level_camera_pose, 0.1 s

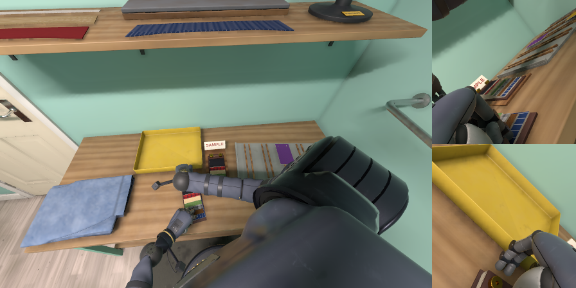R -160 741 360, 0 100 1, -26 -1 97, 28, tips 15 25 125, 24 68 125, 7 69 125, -10 40 66, -21 39 59. L -98 780 195, 28 86 42, -49 50 -71, 0, tips 21 -44 80, 17 -51 125, 6 -44 74, -10 -40 66, -22 -38 60. Base. Head -42 52. Camera 796, 0 79 62, 100 0 0
R460685340500600501474499597028t500500500i500500500m500500500r500500500l500500500 L476695299528586542451550429000t500500500i500500500m500500500r500500500l500500500 B500500500 E500500

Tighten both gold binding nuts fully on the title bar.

R464684341500600499459500591028t501500500l501500499 L475697299528587541450549429000i500497500r500501501
